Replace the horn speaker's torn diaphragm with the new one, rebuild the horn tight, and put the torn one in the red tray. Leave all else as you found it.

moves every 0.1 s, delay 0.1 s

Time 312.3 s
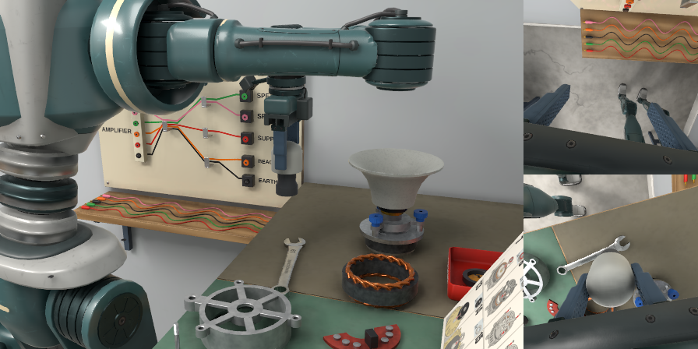C519 R510576493500600500532500595057e541521425 L386562602500600501586500449110e425539546

R543465505500477500500
R543464504500477500500
R542465504500477499500
R542466504500476499500
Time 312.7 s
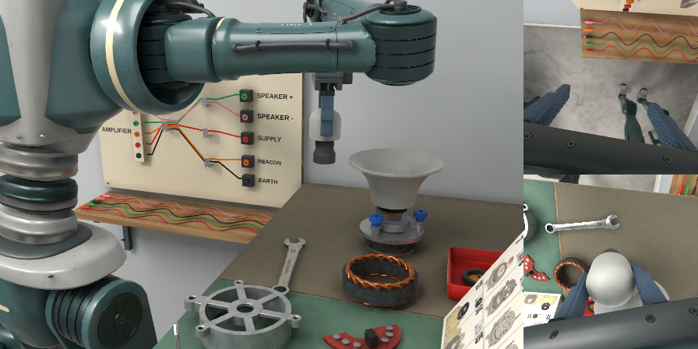C519 R528561495499600500500500600057e540518422 L386562602500600501586500449110e425539546

R542465504500476499500
R542465504500476499500e502490511
R543466505500476499500e502488514
R543474504500477499500
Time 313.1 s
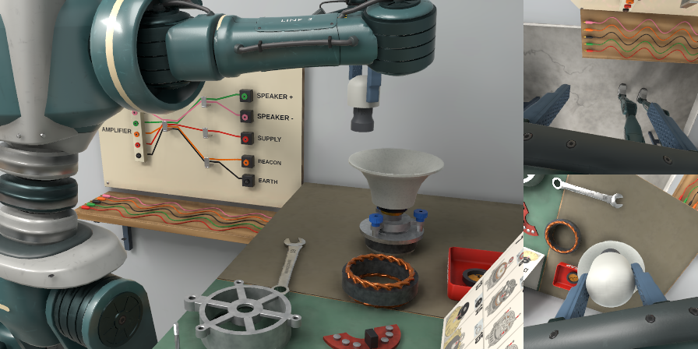C519 R546546497500600500466500594057e541515425 L386562602500600501586500449110e425539546

R541486504500477499500
R529513503500476499500
R513539501499476499500
R504549500499477499500
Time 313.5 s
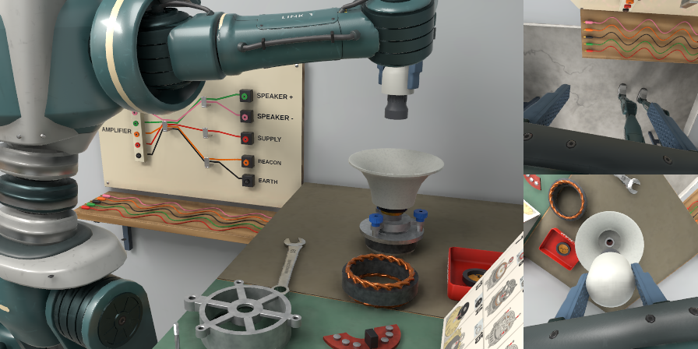C519 R560546498500600500437500578057e541513429 L386562602500600501586500449110e425539546

R500543500500478500500
R499526500500486500500
R499510500
hold
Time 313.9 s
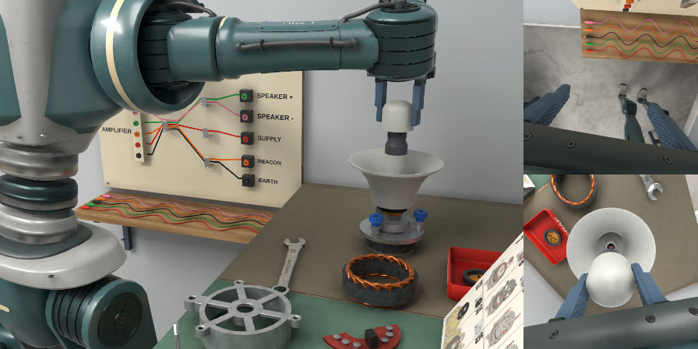C519 R560560498500600500420500560057e541517427 L386562602500600501586500449110e425539546

R500500500500500500500
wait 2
R500513500
R500528499
R500539499
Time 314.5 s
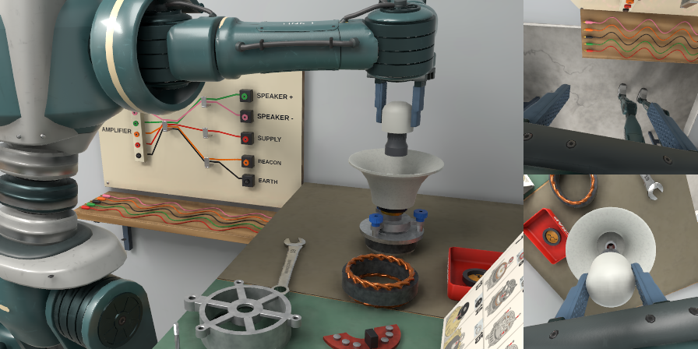C519 R560562498500600500420500560057e541518426 L385562602500600501586500449110e425539546

R500540500
R500536500
R500529500
R500518500
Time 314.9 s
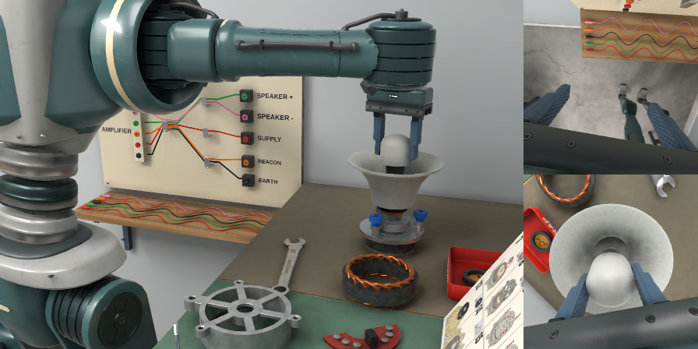C519 R560578498500600500420500560057e541521426 L386562602500600501586500449110e425539546

R500509500501504500500
R500503500500525500500e500498499
R500501500500548500505
R500501500500560500500
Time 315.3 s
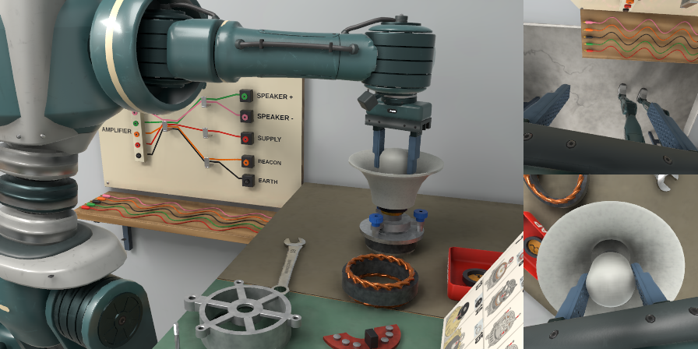C519 R560583498500600500429500570057e541522426 L385562602500600501586500449110e425539546

R500501500500563500500
R500501500500563500500
R500501500501563500500
R500501500501563500500e500498498
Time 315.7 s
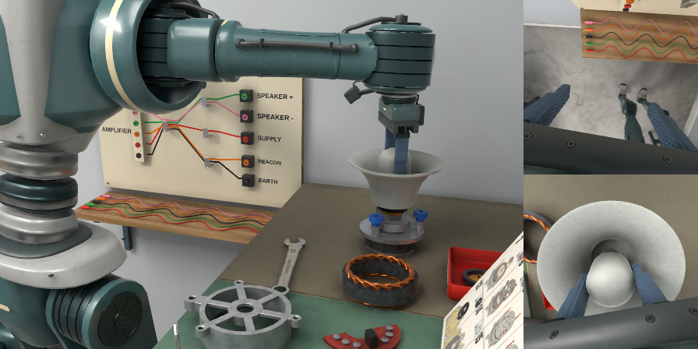C519 R560583498500600500508500600057e541522426 L385562602500600501586500449110e425539546

R500501500501563500500
R500501500501563500500
R500501500501564500500
R501501500501564500500
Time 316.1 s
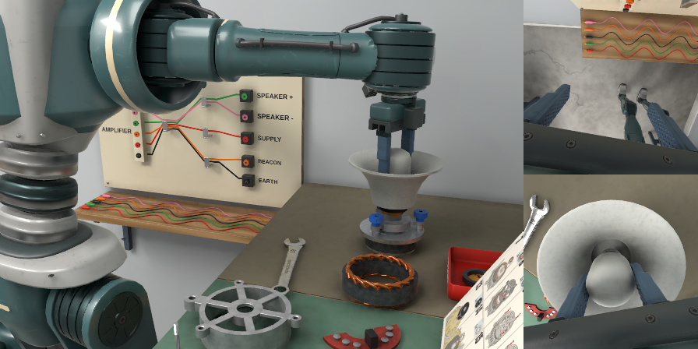C519 R560583498500600500583500556057e541522426 L385562602500600501586500449110e425539546

R501501500501563500500
R500501500501564500500e500498498
R500501500501563500500
R500501500501562499500
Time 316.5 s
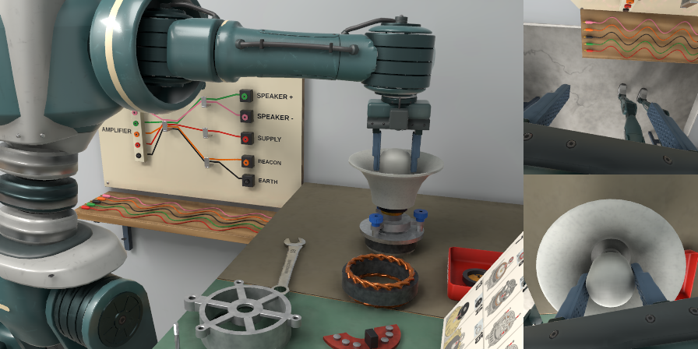C519 R560583498500600500595500469057e541522426 L385562602500600501586500449110e425539546

R501501500501563499500
R501501500501564500500
R501501500500563500500
R500501500500563500500e501497501
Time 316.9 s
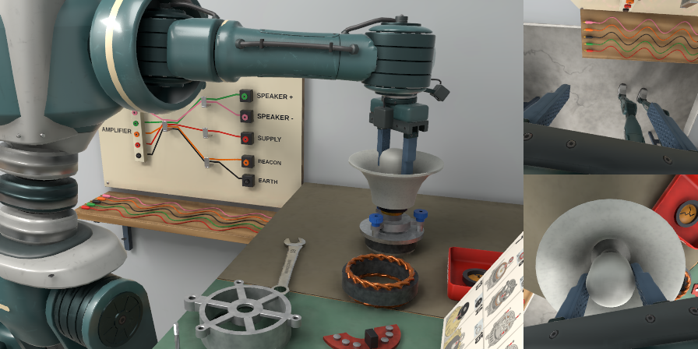C519 R560583498500600500536500407057e541523426 L385562602500600501586500449110e425539546

R500501500500563500500
R500501500500563500500
R500501500500564500500
R500501500500563500500
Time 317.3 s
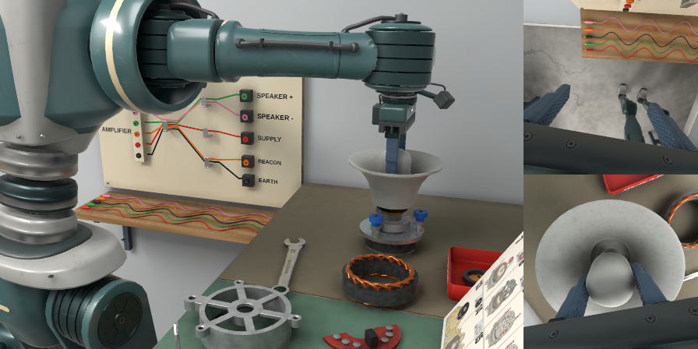C519 R560583498500600500450500414057e541522426 L385562602500600501586500449110e425539546

R501501500500559500500
R501501500500539500500
R500501500500516500500
hold
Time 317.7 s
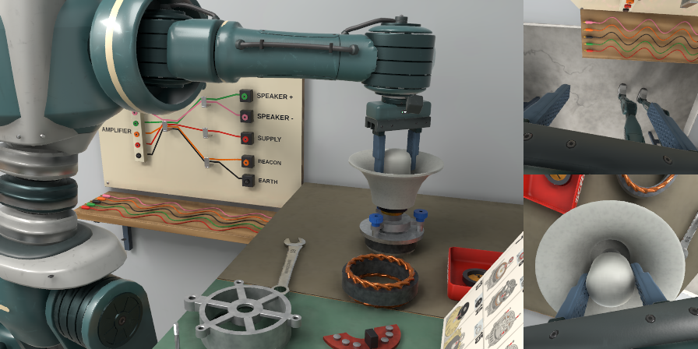C519 R560583498500600500404500473057e541523426 L385562602500600501586500449110e425539546

hold
R500501500500475500510
R500501500500450499509
R501501500500437499500e500497498
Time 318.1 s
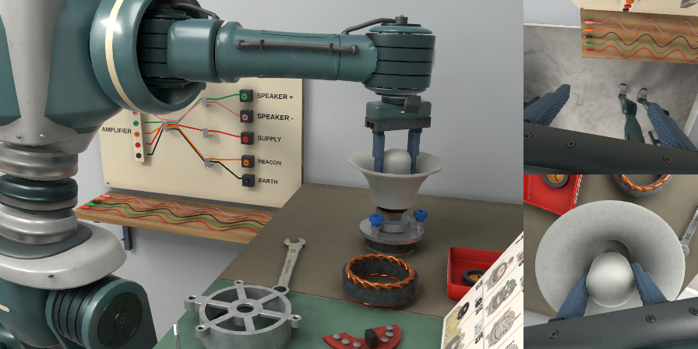C519 R560583498500600500406500465059e541523426 L385562602500600501586500449110e425539546

R501500500500436500500
R500499500500437500500
R499500500500437500500
R500500500500436500500
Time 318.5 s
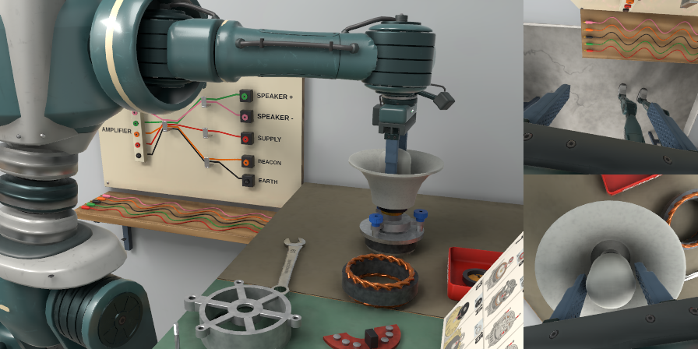C519 R560583498500600500469500405066e541522426 L385562602500600501586500449110e425539546

R500500500500437500500
R500500500500437500500
R500500500500438499500e500498499
R500500500500437499500
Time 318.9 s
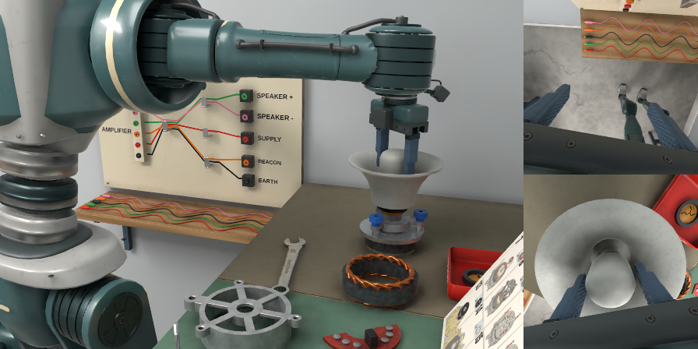C519 R560583498500600500556500417066e541523426 L386562602500600501586500449110e425539546

R500500500500436500500
R500500500499438500500
R500500500500438500500
R500500500500436500500e501497501
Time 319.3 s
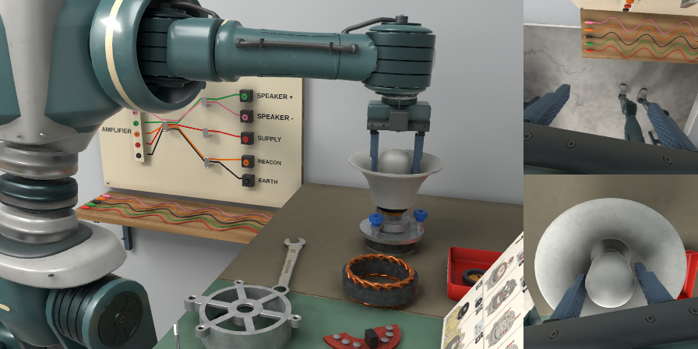C519 R560583498500600500600500491066e541523426 L386562602500600501586500449110e425539546

R500500500500437500500
R501499501500437500500
R500500500500437500500
R500500500500437500500
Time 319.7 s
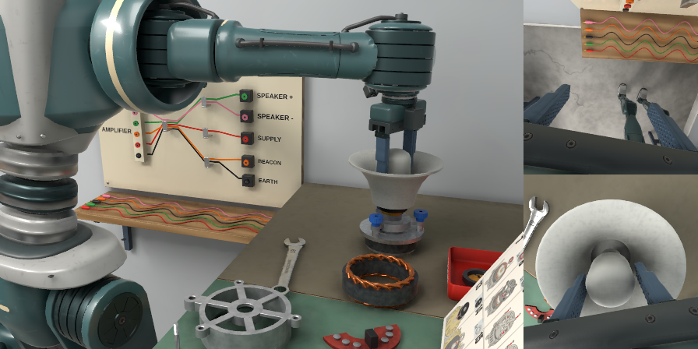C519 R560583498500600500569500572066e541522426 L386562602500600501586500449110e425539546

R500500500500436499500
R500500500500437499500
R500500500499437500500
R500500500499438500500e501497502
